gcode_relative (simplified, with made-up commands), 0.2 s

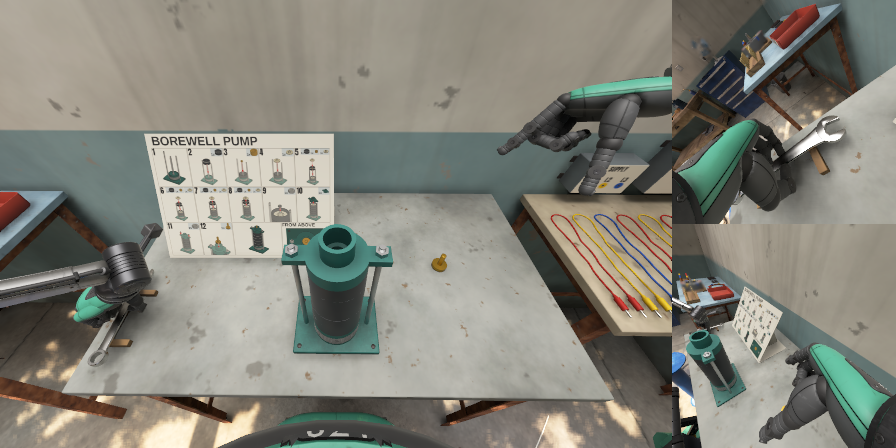R 406 -287 343, -31 45 -84, 82 57 1, 70, tips 15 -12 123, 16 101 125, 7 44 74, -10 41 66, -21 39 60. L 338 450 15, -1 7 -100, 2 -100 -7, 5, tips 18 -33 106, 18 -60 108, 6 -45 63, -10 -42 56, -22 -42 51. Base. Head 0 45. Camera 100 0 553, 68 0 -74, 0 -100 0

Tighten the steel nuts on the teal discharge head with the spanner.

T1 G91 G1 X0.0 Y0.0 Z0.0 A0.0 B0.0 C0.0 S69.3
T2 G91 G1 X0.0 Y0.0 Z0.0 A0.0 B0.0 C0.0 S0.0
